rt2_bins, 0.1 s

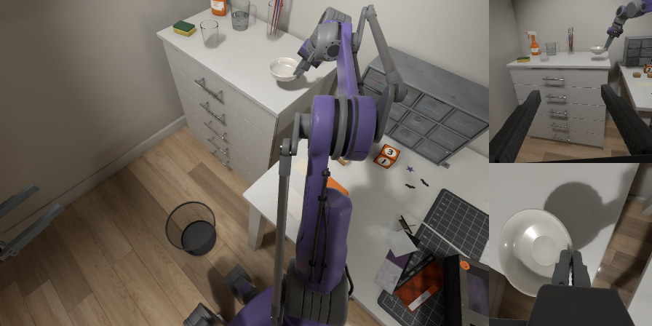R 383 -709 937, 39 -15 -91, -91 -22 -36, 3. L 449 110 1025, 23 -97 -7, -97 -23 3, 80. Camera 10 -50 1477, 38 -38 -84, -71 -70 0

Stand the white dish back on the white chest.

0 128 124 118 128 128 128 255 128 128 128 128 128 128 0
